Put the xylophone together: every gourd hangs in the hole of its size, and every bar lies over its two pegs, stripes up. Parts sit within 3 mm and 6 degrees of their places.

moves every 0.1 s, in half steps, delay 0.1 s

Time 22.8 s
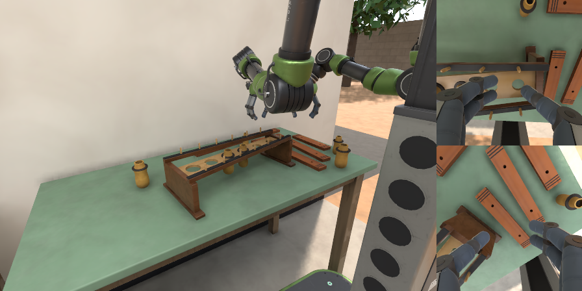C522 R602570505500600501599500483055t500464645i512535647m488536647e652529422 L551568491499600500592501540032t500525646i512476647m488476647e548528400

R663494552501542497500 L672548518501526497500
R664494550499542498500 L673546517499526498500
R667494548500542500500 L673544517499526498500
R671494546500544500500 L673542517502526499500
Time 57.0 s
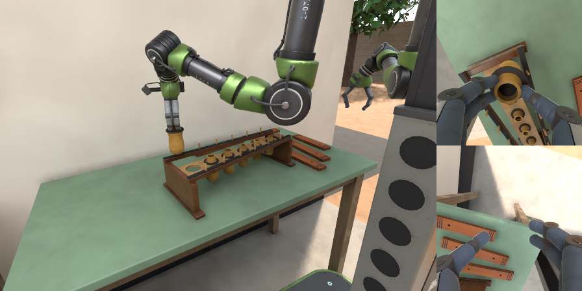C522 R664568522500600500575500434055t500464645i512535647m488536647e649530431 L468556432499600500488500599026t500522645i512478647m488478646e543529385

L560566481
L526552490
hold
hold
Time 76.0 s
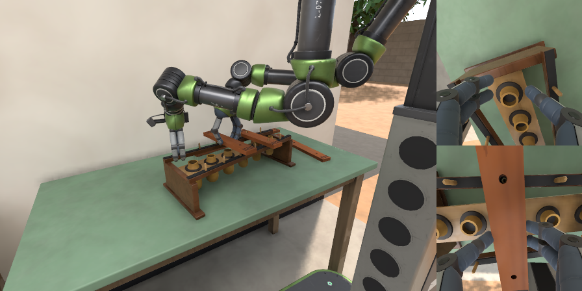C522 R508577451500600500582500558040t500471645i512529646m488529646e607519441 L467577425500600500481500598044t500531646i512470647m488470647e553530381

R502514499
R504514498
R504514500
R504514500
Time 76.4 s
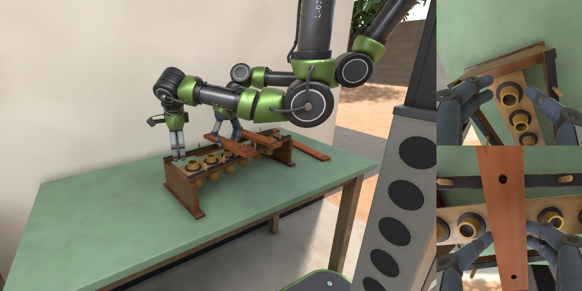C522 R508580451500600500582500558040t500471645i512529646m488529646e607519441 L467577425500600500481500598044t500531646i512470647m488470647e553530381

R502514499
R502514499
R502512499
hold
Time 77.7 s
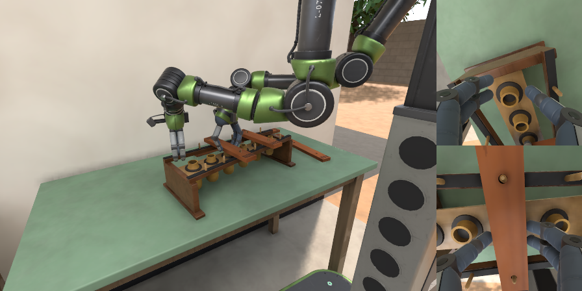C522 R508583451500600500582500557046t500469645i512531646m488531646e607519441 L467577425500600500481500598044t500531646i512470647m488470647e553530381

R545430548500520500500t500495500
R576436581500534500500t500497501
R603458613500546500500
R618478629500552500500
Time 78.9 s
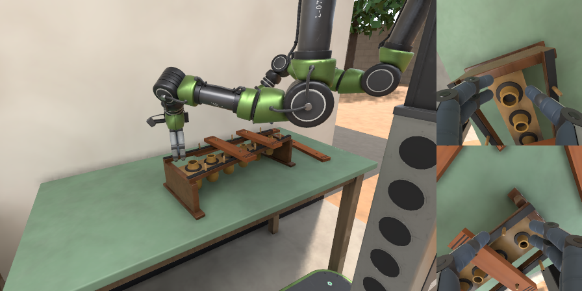C522 R554575502500600499599500488055t500463646i512536646m488536646e636528443 L467577425500600500481500598044t500531646i512470647m488470647e553530381

R552504554502522499500
hold
hold
hold
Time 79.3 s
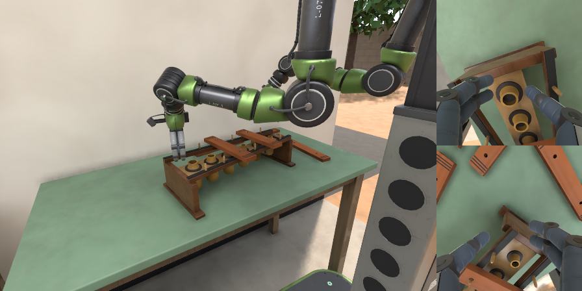C522 R560575509500600500598500478055t500463646i512536646m488536646e637528443 L468577425500600500481500598044t500531646i512470647m488470647e553530381

R502498499
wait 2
B505506500
B512517500
B522530500
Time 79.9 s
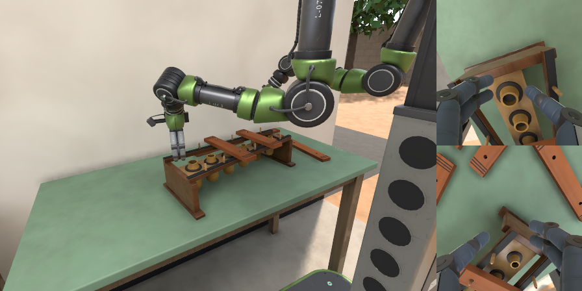C522 R560575509500600500598500478055t500463646i512536646m488536646e636528444 L467577425500600500481500598044t500531646i512470647m488470647e552530381

B529540500
B535547500
L489506501 B537551500
B537551500
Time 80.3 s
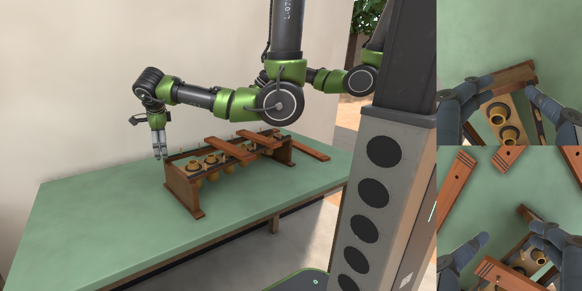C522 R538575513500600500598500478055t500463646i512536646m488536646e612528448 L445577429500600500481500598044t500531646i512470647m488470647e527530386

B534547500
B528539499
B521529499
B513517500
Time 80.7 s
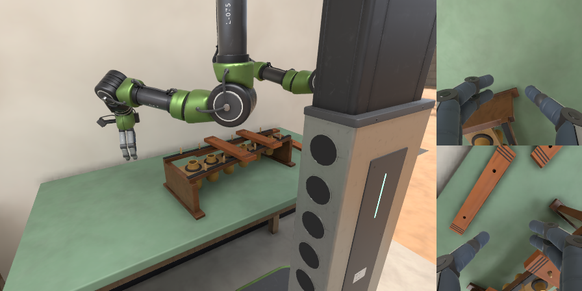C522 R515575517501600500598499478055t500463646i512536646m488536646e592528451 L422578433500600500481500598044t500531646i512470647m488470647e507530389

hold
hold
hold
hold
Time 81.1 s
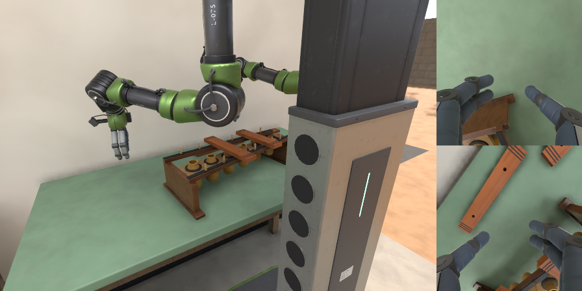C522 R513575517500600500598500478055t500463646i512536646m488536646e590528451 L420577434500600500481500598044t500531646i512470647m488470647e506530389

hold
hold
hold
hold
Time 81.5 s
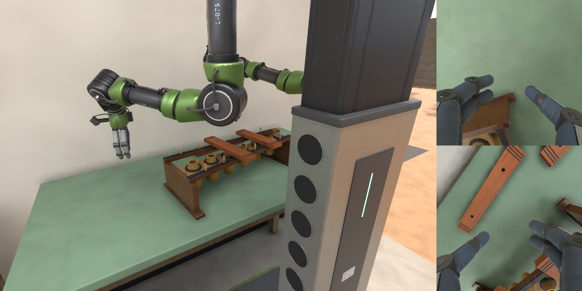C522 R513575517500600500598500478055t500463646i512536646m488536646e589528452 L420577434500600500481500598044t500531646i512470647m488470647e505530390

hold
hold
hold
hold
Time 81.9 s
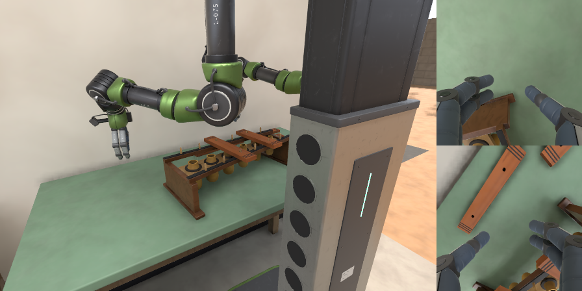C522 R513575517500600500598500478055t500463646i512536646m488536646e589528452 L420577434500600500481500598044t500531646i512470647m488470647e505530390

hold
R520506521500510500500
R544514547500520500500
R573530579500532500500
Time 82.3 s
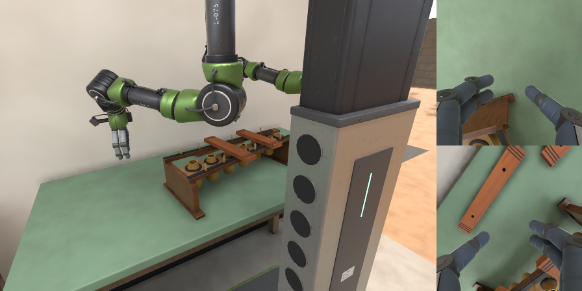C522 R513575518500600500597500478055t500463646i512536646m488536646e589528452 L420578434500600500481500598044t500531646i512470647m488470647e505530390

R594544601500542500500
R606560615500548500500
R613570623500550500500
R614576625502550499500
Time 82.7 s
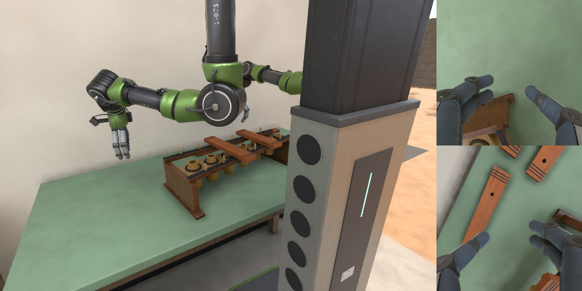C522 R525581531500600499591499459055t500463646i512536646m488536646e591528454 L420577434500600500481500598044t500531646i512470647m488470647e505530390

R615578627502552499500
R615578627502552499500
R615576627503552501500
R614572625502552499500
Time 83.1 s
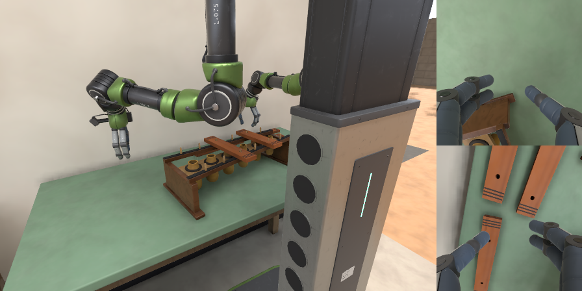C522 R544595553500600499575499433055t500463646i512536646m488536646e591526465 L420577434500600500481500598044t500531646i512470647m488470647e505530390

R608562619502550499500
R592548602502542499500
R575532582502534499500
R548516551
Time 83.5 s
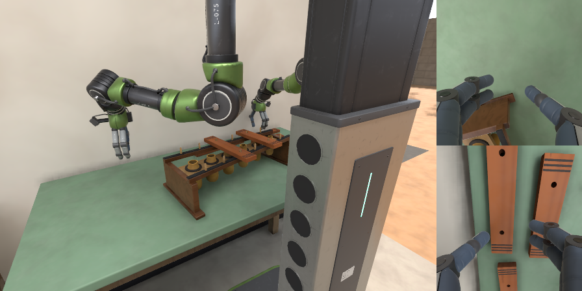C522 R558604570500600499557499418055t500463646i512536646m488536646e591522476 L420577434500600500481500598044t500531646i512470647m488470647e505530390

R528506526502512499500
hold
hold
R500498500502500499500
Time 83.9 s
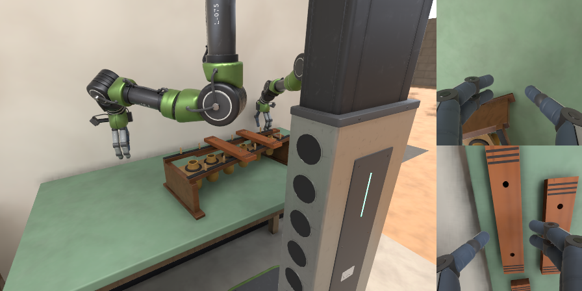C522 R564606576500600499549499413055t500463646i512536646m488536646e591519483 L420577434500600500481500598044t500531646i512470647m488470647e505530390

hold
R500500500
R501514497
R503530496502500499500
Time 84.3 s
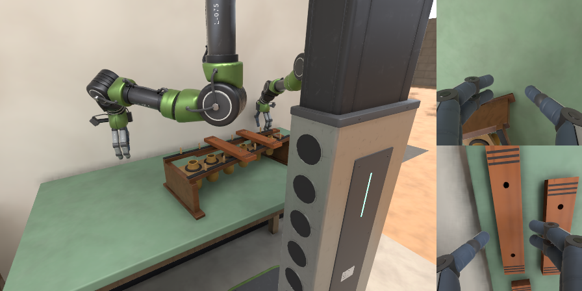C522 R564606576500600500549500413055t500463646i512536646m488536646e591519483 L420577434500600500481500598044t500531646i512470647m488470647e505530390

R503542496
R501546497
R501542497
R501532497
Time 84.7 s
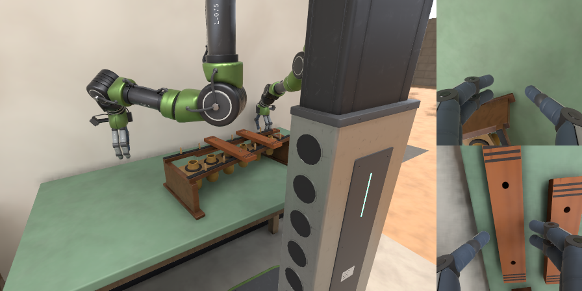C522 R564612576501600500549500413055t500463646i512536646m488536646e591517485 L420577434500600500481500598044t500531646i512470647m488470647e505530390

R502520499
hold
hold
hold
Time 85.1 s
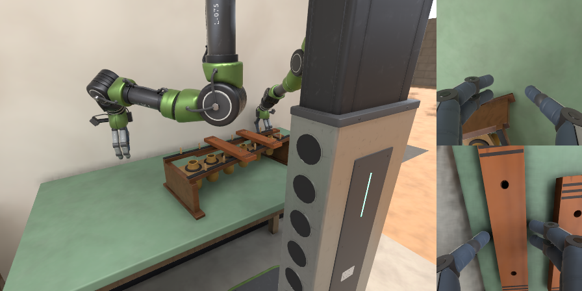C522 R564616576501600500549500413055t500463646i512536646m488536646e590515489 L420577434500600500481500598044t500531646i512470647m488470647e505530390

R501498497
hold
Rt500504500i500496500m500496500
Rt500505500i500495500m500495500
R501500497t500505500i500495500m500495500
Rt500505500i500495500m500495500
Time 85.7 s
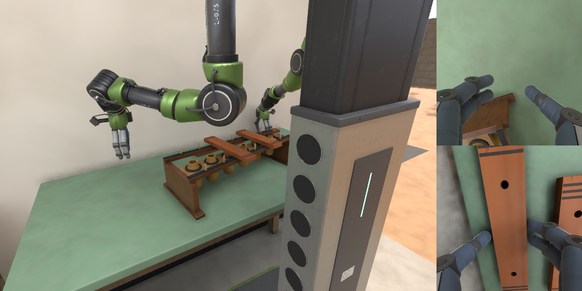C522 R564616576501600500549500413048t500467646i512532646m488532646e590515489 L420577434500600500481500598044t500531646i512470647m488470647e505530390

Rt500505500i500495500m500495500
Rt500502500i500500501m500500501
Rt500508498i500495499m500495499
Rt500517495i500488497m500488497
Rt500522492i500482495m500483495
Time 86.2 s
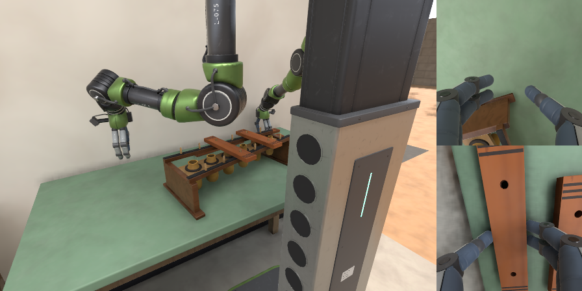C522 R564616576501600500549500413042t500471646i512530647m488530647e590515489 L420577434500600500481500598044t500531646i512470647m488470647e505530390

hold
R499496498t500521493i500482495m500482495
R498484496501498502500i500481495
R493466492501496502500
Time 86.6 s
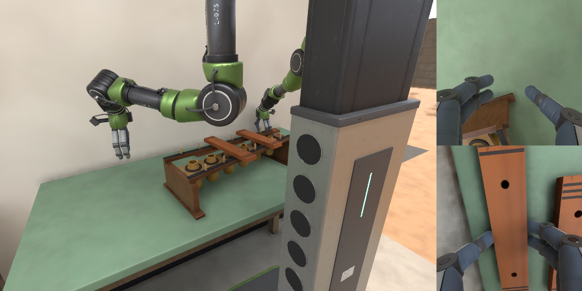C522 R564616576501600500549500413040t500472645i512530647m488529646e590515489 L420577434500600500481500598044t500531646i512470647m488470647e505530390

R479446475501486502500
R463428454500474500500
R445414428500458500500
R433404407500448500500
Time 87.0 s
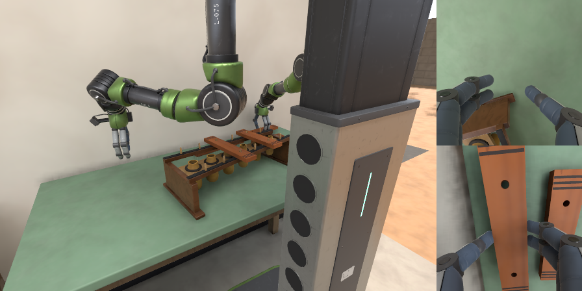C522 R561609573500600501556500417040t500472645i512529647m488529646e591519482 L420577434500600500481500598044t500531646i512470647m488470647e505530390

R425398388500438500500
R420394375500434500500
R421394363498430501500
R425398354498430501500
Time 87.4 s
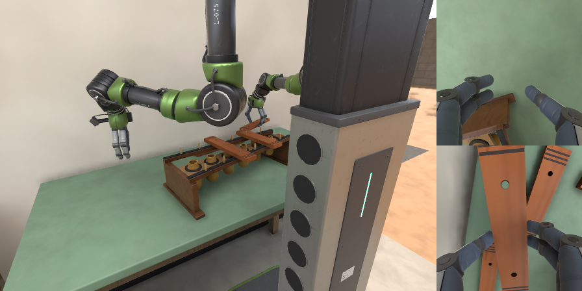C522 R549593556500600501579501439040t500472645i512529647m488529646e592526466 L420577434500600500481500598044t500531646i512470647m488470647e505530390

R430404347498430501500
R434408342498430501500
R440414337498430501500
R446420334498430501500
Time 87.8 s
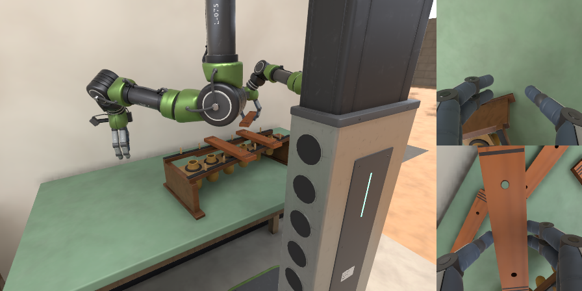C522 R538579533500600501596500472040t500472645i512529647m488529646e595529452 L420577434500600500481500598044t500531646i512470647m488470647e505530390

R452428328498432501500
R454434324498432501500
R459444322498434501500
R464452317497434499500
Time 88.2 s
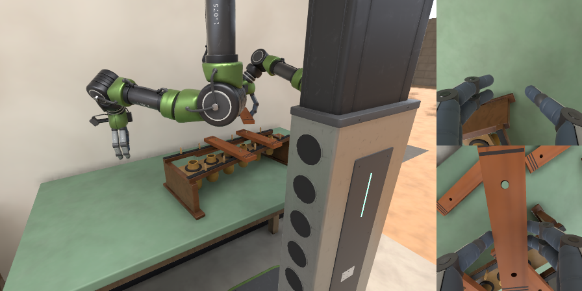C522 R530566504500600502599500512040t500472645i512529647m488529646e601530440 L420577434500600500481500598044t500531646i512470647m488470647e505530390

R469466314497434499500
R474484314497436499500
R479516324498442501500
R486548346498450501500
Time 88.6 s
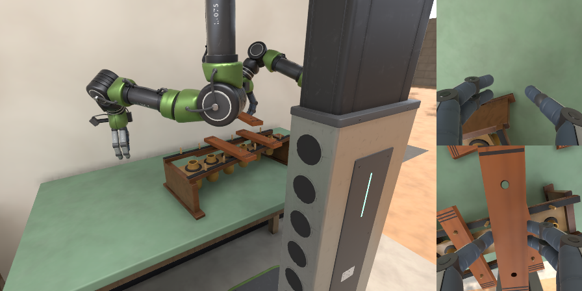C522 R525563479500600501591499541040t500472645i512529647m488529646e606530435 L420577434500600500481500598044t500531646i512470647m488470647e505530390

R491572388496464502500
R496578434
R499562469
R500536488498496501500
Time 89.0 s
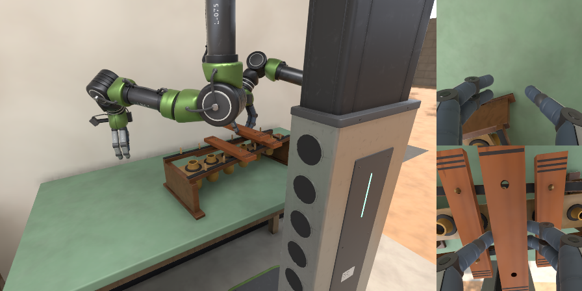C522 R524572462500600501582500557040t500472645i512529647m488529646e614529433 L420577434500600500481500598044t500531646i512470647m488470647e505530390

hold
hold
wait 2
R503500496502500499500
R503504496504500498500
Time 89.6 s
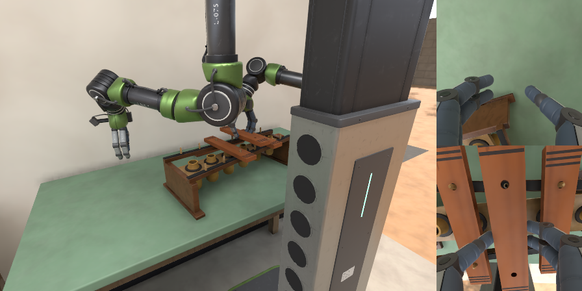C522 R524576462499600500581501558040t500472645i512529647m488529646e615529433 L420577434500600500481500598044t500531646i512470647m488470647e505530390

R503508496504500495500t500520494i500481494
R503512496
R501514497
R502516499
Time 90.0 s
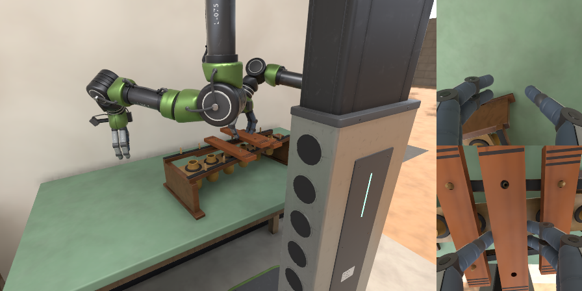C522 R524577461501600502581498558040t500472645i512529646m488529646e615529433 L420577434500600500481500598044t500531646i512470647m488470647e505530390

R502516499
R502514499
R504514498
R504514498
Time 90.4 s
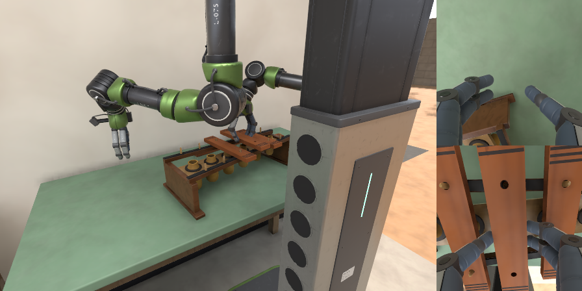C522 R524579461502600502581498558040t500472645i512529646m488529646e615529433 L420577434500600500481500598044t500531646i512470647m488470647e505530390

R504514498
R502514499
R502514499
R502512499
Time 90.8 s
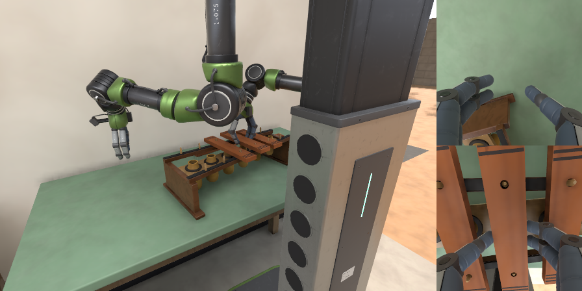C522 R524582461502600502581498558040t500472645i512529646m488529646e615529433 L420577434500600500481500598044t500531646i512470647m488470647e505530390

R502508499
hold
hold
hold
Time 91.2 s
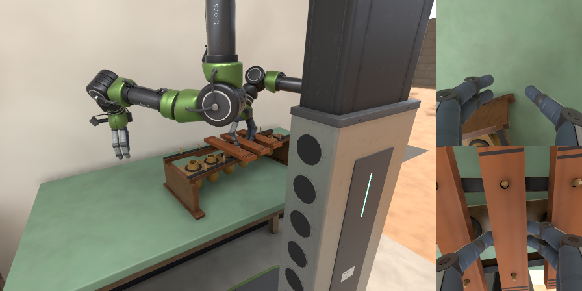C522 R524583461502600502581498558040t500472645i512529646m488529646e615529433 L420577434500600500481500598044t500531646i512470647m488470647e505530390

R502500499t500511498i500489498m500489498
R502502499t500501500i500499500m500499500
Rt500499500i500501500m500501500
R502498499t500498500i500502500m500503500
R502470499500502500500t500497500i500503500m500503500
R506438506501506502500t500494500i500506500m500505500
R519412535501520502500t500494500i500505500
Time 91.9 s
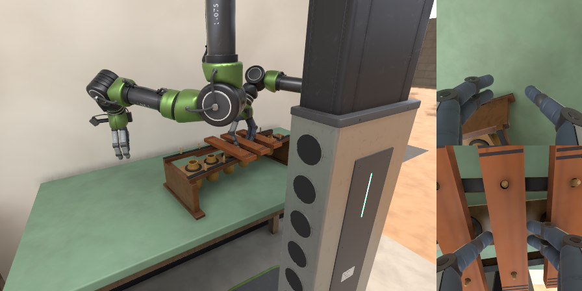C522 R524582461501600502581498558047t500468645i512532647m488533647e615529433 L420578434500600500481500598044t500531646i512470647m488470647e505530390

R535406568501536502500i500502500
R552430604500554500500m500501500
R565464627500566500500
R573500642500574500500
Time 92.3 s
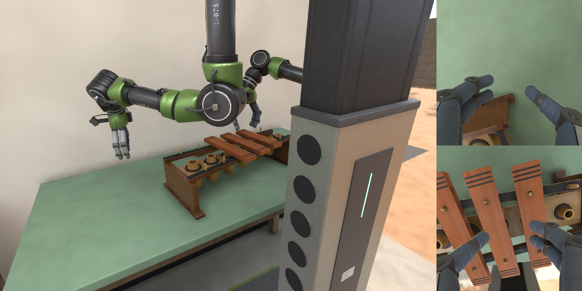C522 R529569472501600502591499542056t500463645i512536647m488536647e615528431 L420577434500600500481500598044t500531646i512470647m488470647e505530390

R576524652501580502500
R578540656503582501500
R579550657503584501500
R579560657503584501500
